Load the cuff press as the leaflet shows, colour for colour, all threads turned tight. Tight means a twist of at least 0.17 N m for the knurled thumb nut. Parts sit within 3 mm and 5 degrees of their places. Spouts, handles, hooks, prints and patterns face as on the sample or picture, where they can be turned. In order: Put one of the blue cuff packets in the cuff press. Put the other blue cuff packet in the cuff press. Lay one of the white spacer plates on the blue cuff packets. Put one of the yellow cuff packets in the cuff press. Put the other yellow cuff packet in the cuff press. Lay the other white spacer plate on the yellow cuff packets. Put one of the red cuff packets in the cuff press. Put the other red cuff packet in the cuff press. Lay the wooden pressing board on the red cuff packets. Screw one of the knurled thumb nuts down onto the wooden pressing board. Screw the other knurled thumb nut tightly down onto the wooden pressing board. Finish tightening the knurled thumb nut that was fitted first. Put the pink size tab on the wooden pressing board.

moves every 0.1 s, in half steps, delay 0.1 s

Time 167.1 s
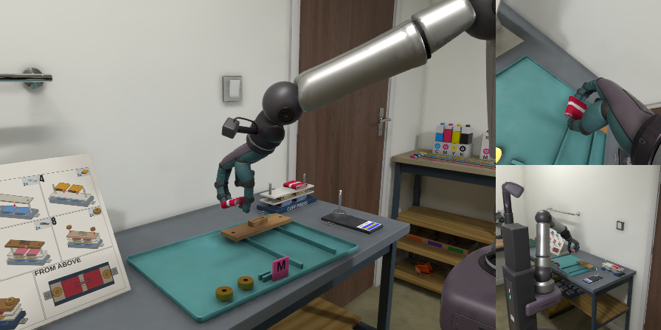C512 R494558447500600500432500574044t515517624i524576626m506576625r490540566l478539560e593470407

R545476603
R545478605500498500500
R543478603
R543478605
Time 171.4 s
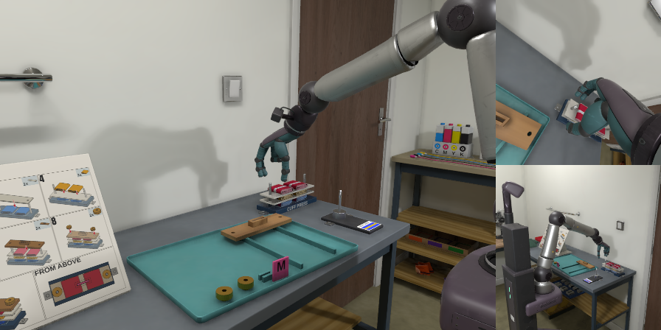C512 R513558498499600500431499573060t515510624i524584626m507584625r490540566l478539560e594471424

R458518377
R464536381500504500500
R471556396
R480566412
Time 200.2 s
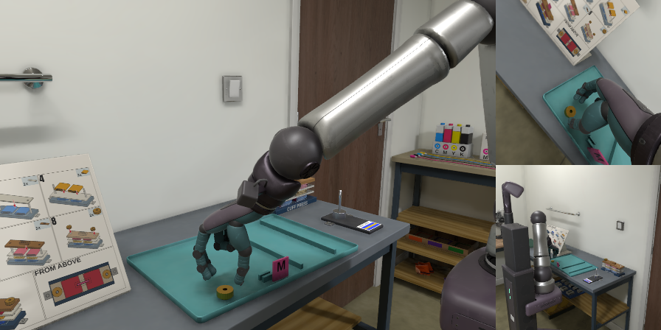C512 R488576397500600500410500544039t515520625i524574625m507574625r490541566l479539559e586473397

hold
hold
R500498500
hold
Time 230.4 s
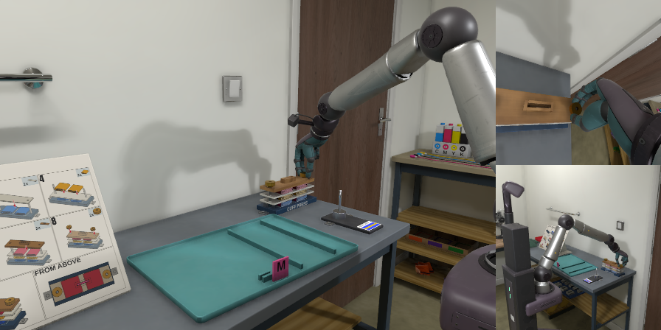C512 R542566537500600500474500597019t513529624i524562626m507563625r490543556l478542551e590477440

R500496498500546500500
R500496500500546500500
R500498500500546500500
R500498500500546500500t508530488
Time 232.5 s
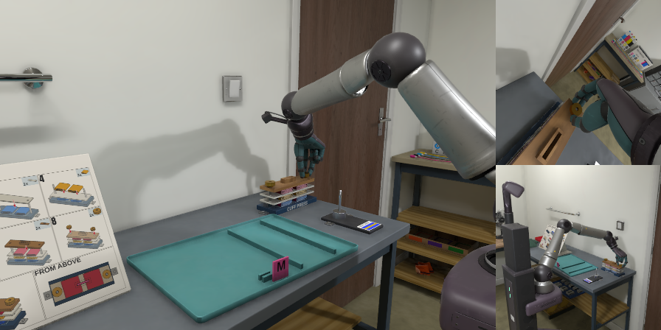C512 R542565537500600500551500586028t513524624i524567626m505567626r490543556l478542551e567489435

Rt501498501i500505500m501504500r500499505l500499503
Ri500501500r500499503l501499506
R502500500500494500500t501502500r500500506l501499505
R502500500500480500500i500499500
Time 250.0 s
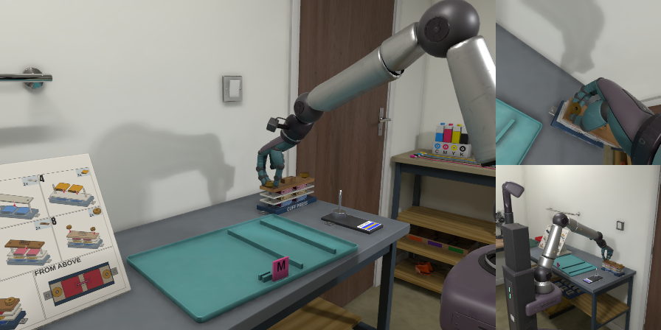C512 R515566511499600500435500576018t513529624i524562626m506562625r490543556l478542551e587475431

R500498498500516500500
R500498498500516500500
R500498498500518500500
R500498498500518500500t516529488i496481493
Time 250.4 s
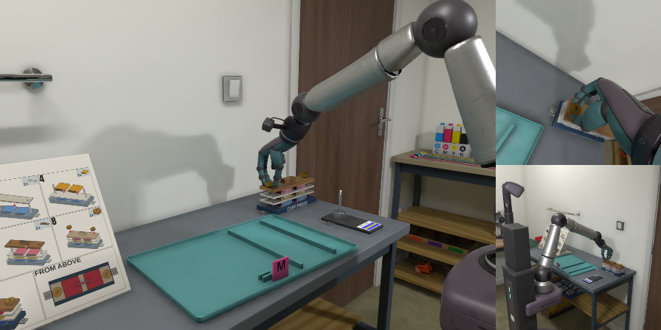C512 R515566511499600500442500581018t513529624i524562626m506562625r490543556l478542551e584476428

R500498498500516500500
R500498498500516500500
R502498500500498500500
hold
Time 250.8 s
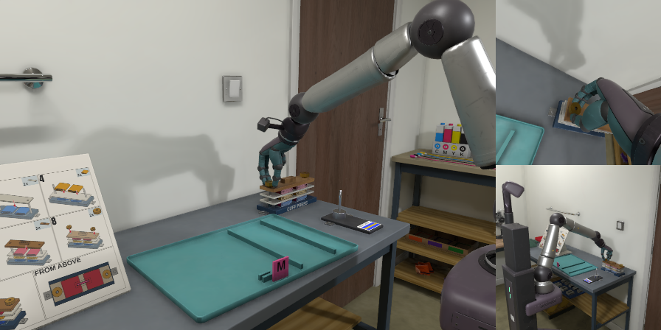C512 R515566511499600500449500586019t514529624i523563626m506562625r490543556l478542551e582476426

hold
R500498498m499489495
hold
R500498498500504500500
R500498498500512500500
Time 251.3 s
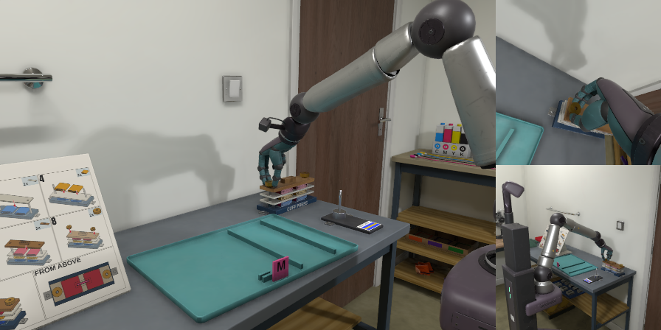C512 R515565511499600500446500584019t515529624i523563626m505561625r490543556l478542551e583476427

R498498498500518500500
R498498498500516500500
R498498498500510500500t512529488
hold
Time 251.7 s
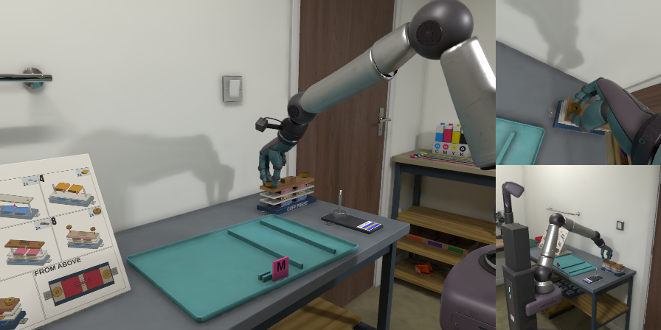C512 R515565511499600500453500588018t515528624i523563626m505561625r490543556l478542551e580477424

hold
hold
R502498500500500500500
hold
hold
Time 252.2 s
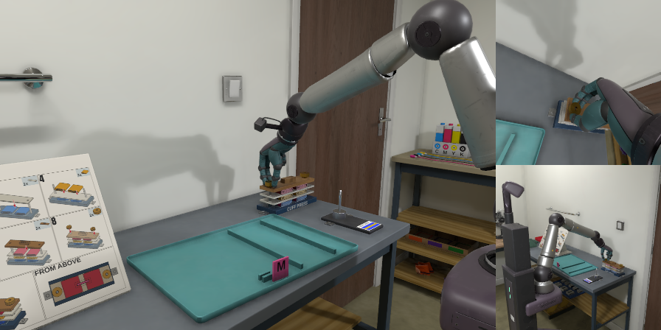C512 R515565511500600500453500588018t515528624i523563626m505561625r490543556l478542551e580477424

hold
R502498500500500500500t511529488
hold
hold
hold
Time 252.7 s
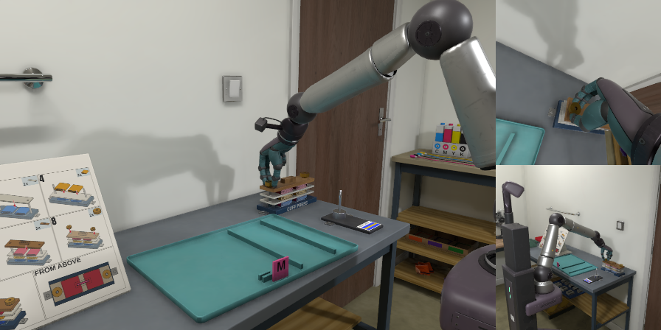C512 R515566511500600500452500588018t515529624i523563626m505561625r490543556l478542551e581477425

Rt508521493i498486495m500493497
R500498498500504500500t502506499i499496499m500498499
R498498498t500499500i500501500m500501500
R498498496500504500500t501497500i500504500m500503500
Rt502495500i500507500m500505500
Rt502494500i500508499m501508500r500497503l500499501
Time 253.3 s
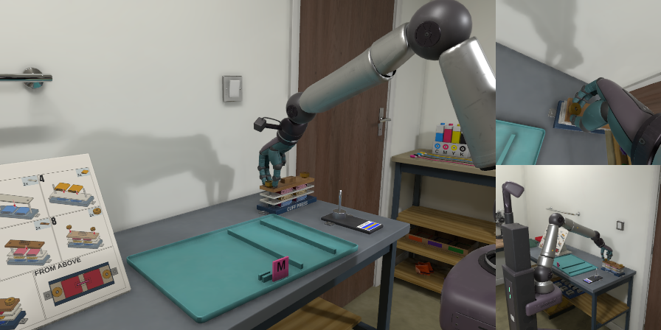C512 R514565510500600500454500589024t514526624i523566626m505564625r490543556l478542551e580477424

R502500500t501497500i500504499m501508500r500498506l501498505
Rm501505500r500499505l501498504
Rt500501500m501501500r500500503l501499506
Ri501499500m500499500r500500502
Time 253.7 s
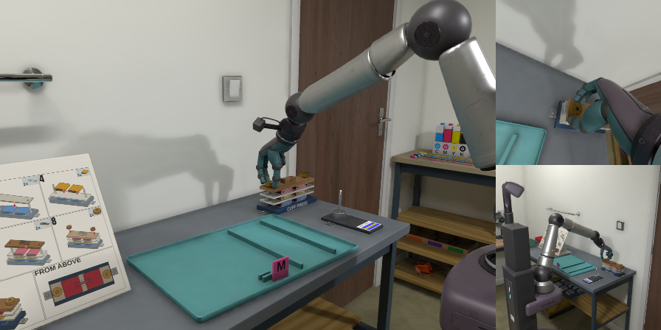C512 R514566510500600500454500589035t516522624i523571625m506572625r490541561l478540555e580477424

Rr500500502l500500504
Rr500500502l500500502
R502494498r500500502
R503478492r500500502
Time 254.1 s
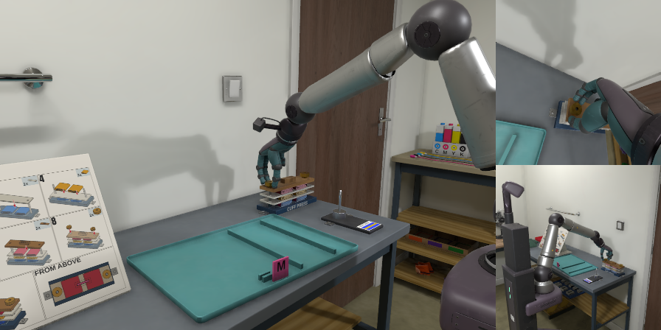C512 R514565510500600500454500589033t516522624i524570625m506571625r490540564l478539559e580477424

R502462478r500500502
R501452450r500500502
R500452420500498500500
R499460396
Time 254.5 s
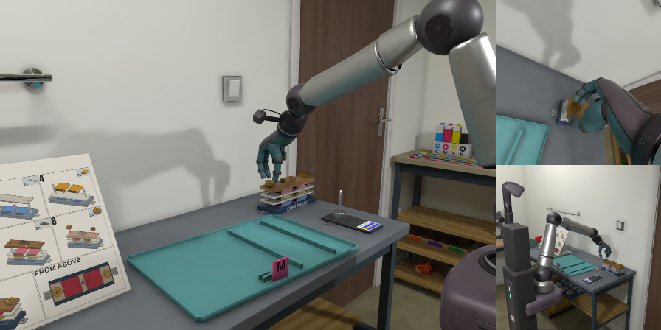C512 R514558503499600500454499589033t516522624i524570625m506571625r490540566l478539559e584474418

R500472382
R499484376500498500500
R499490374
R499492374498496498500
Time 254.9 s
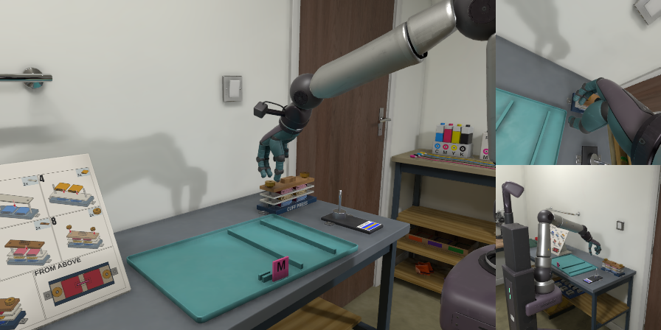C512 R513555481499600501453499588033t516522624i524570625m506571625r490540566l478539559e594469407

R499494376
R499496376498496500500
R499496374500496500500
R501498374500494500500
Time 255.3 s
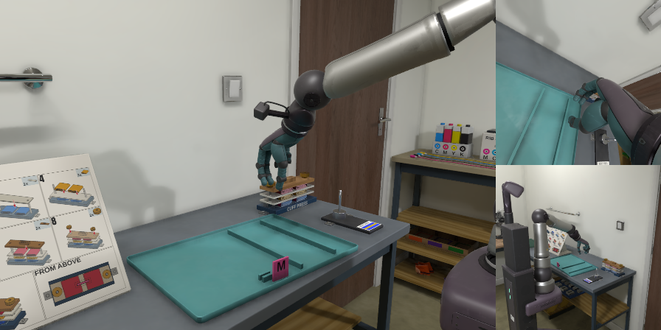C512 R513554459500600500451500587033t516522624i524570625m506571625r490540566l478539559e603467402

R501502374500492500500
R501510376498488500500
R501518376498486500500
R500528380498486500500
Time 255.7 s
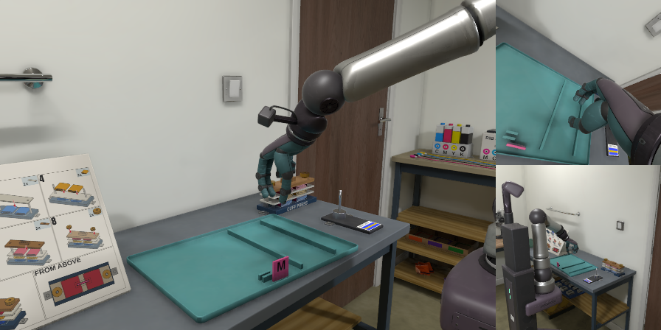C512 R512556433500600500444500583033t516522624i524570625m506571625r490540566l478539559e610466402

R500540386500488500500
R501554400500490500500
R500562416500492500500
R502562444
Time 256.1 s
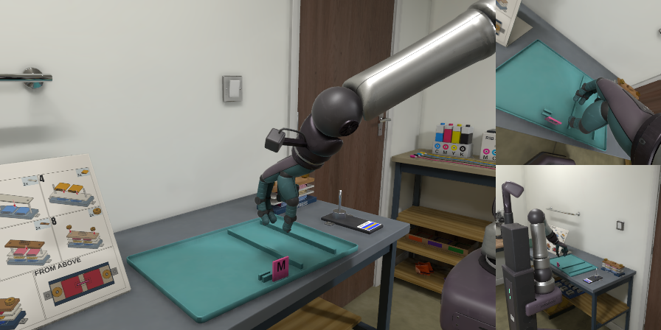C512 R512564417500600501440499580033t516522624i524570625m506571625r490540566l478539559e607467398

R500550468
R503530488
R502512496
hold
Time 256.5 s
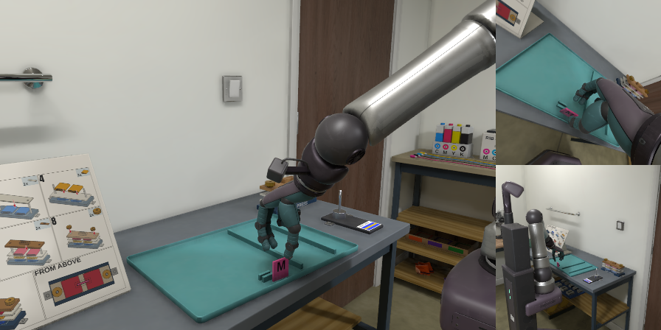C512 R512571413500600500439500579033t516522624i524570625m506571625r490540566l478539559e604468395

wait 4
R502504502t499505500i500496500m500495500
R504512502
R506524502i500495500m500495500
R506530500t500504500i500495500m500495500
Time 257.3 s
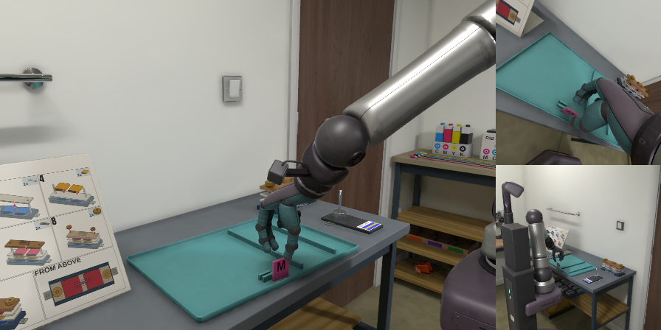C512 R512572413500600500439500579025t515526624i524567625m506567625r490540566l478539559e603468395

R504528500t500504500
R502520500500502500500t500502500i499499500m500499500
Rt501511497i499495499m500495498r500500498l501500499
Rt501504499i499498499m500498499r500500499l501500500
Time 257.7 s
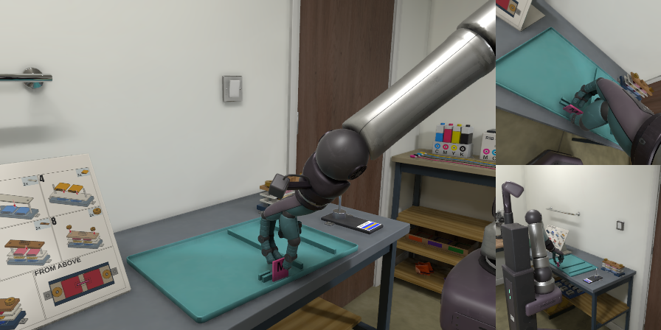C512 R513577413500600500440500580018t515530624i524563625m506563625r490540566l478539559e600469393

Rt501513496i499493498m500493497r500500498l500500498
Rt500499500i500499500m500500501r500500501l500500501
Rt500507498i500496499m500497499r500500498l500500499
Rt499492503i501504502m500504502r500500502l500500501
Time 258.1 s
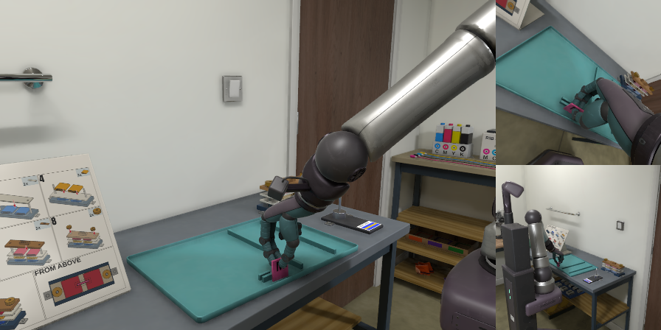C512 R513577414500600500440500580005t516539622i523558624m506558624r490540565l479539558e600469393

Rr500500501l500500501
Rt499495502i501502501m500501501
Rt500503501i500495500m500496501
Rt500505500
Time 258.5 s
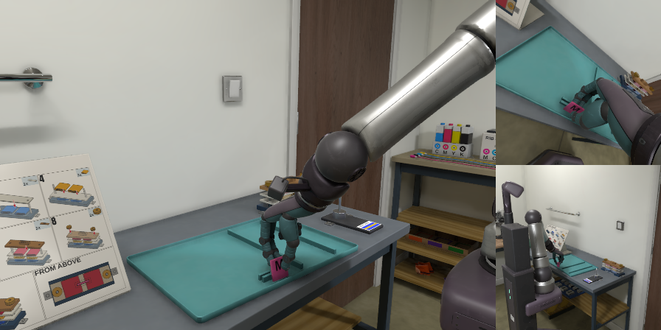C512 R513577414500600500440500580012t515533624i524561625m506560625r490540566l478539559e600469393

Rt500505500i500495500m500495500
Rt500505500i500495500m500494500
Rt500504500i500495500
Rt500502499i499499499m500499499
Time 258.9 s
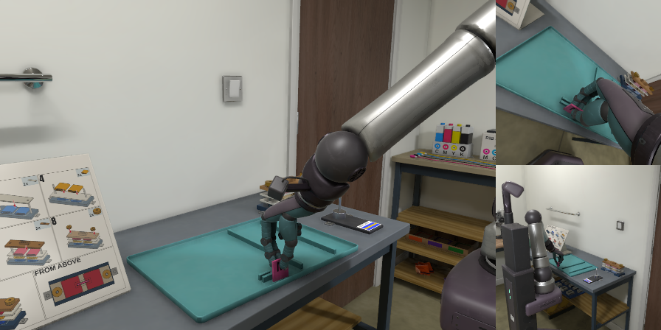C512 R513577414500600500440500580001t515538625i524555626m506555626r490540566l478539559e600469393

Rt501509496i499497498m500498497r500500499l501500499
Rt502516494i498495497m500495496r500500497l501500497
Rt502517493i498493497m500493496
Rt502515494r500500497
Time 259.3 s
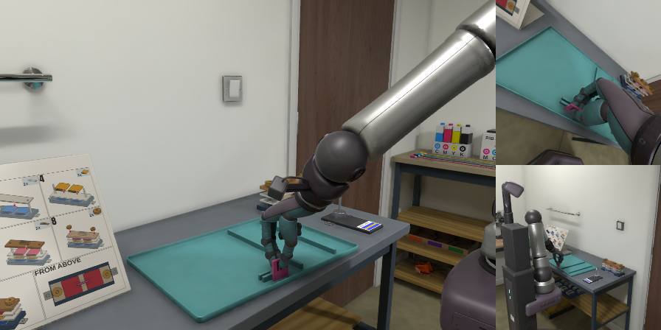C512 R513577413500600500440500580000t515540624i523554625m506555625r490540564l479539558e600469393

Ri499492497m499492496r500500497l500500498
Ri499492497l500500498
R502492500r500500497l500500498
R502482500r500500497l501501498
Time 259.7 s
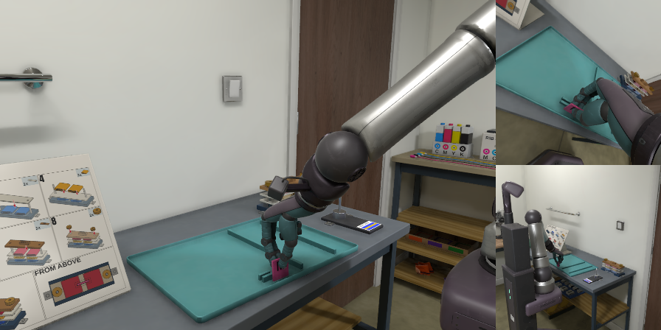C512 R513577414500600500440500580000t515540624i524554625m506554625r490540561l479540555e600469393

R502480500
Rm499493497r500501497l500501498
hold
hold
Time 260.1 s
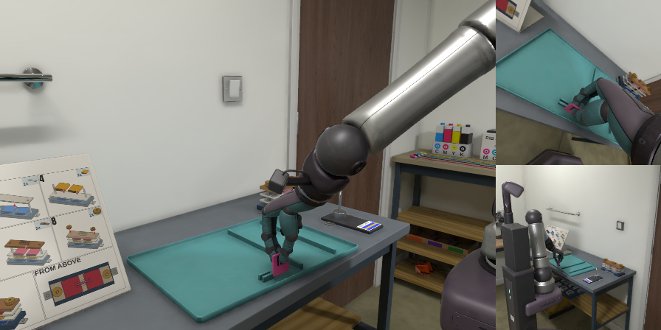C512 R513575413500600500440500580000t515540624i524554625m506554625r490541557l479541552e602468394

R501482508r499501499l500501499
R499462518
R495440540500498500500
R494432564500498498500r500502499l500500499
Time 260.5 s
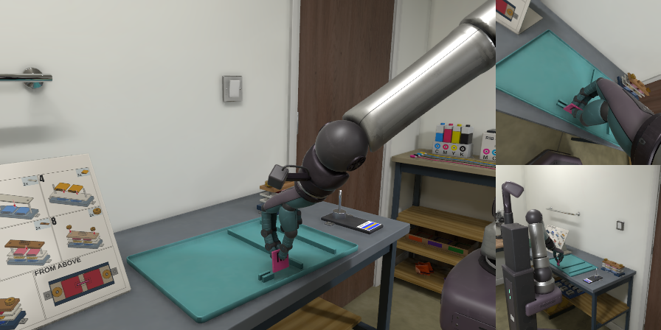C512 R513571415500600500440500580000t515540624i524554625m506554625r490541557l478542552e605467397

R490432588
R487438603502498498500
R486444611
R488450615502498498500
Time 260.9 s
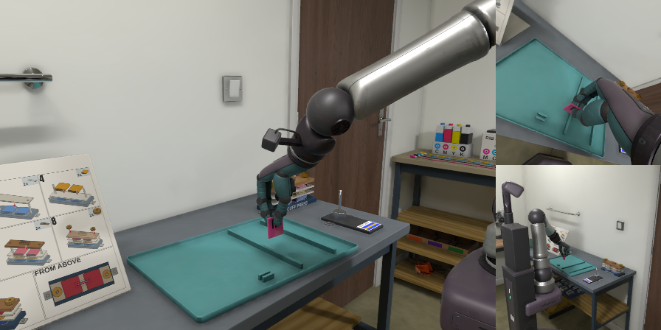C512 R510559431501600501439500579000t515540624i524554625m506554625r490543556l478542551e607467401

R494454618
R500456620502498498500
R508460621
R512464621502496498500
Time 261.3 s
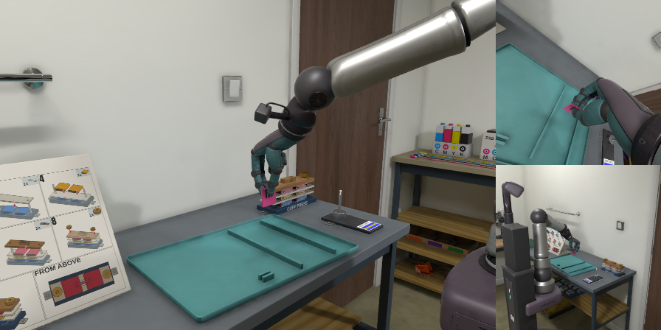C512 R509551452503600501438500579000t515540624i524554625m506554625r490543556l478542551e605467404

R520468620
R526472620504496498500
R532476619
R536480619504498498500
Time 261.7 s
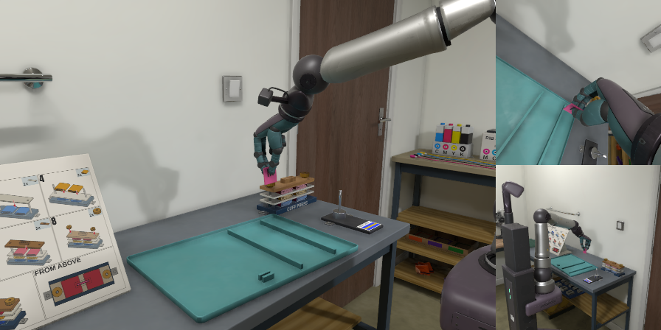C512 R512546473504600503437500577000t515540624i524554625m506554625r490543556l478542551e601467407

R538482619502496498500e468508528
R538484621504496496500
R538490621504494496500
R538498619506494494500
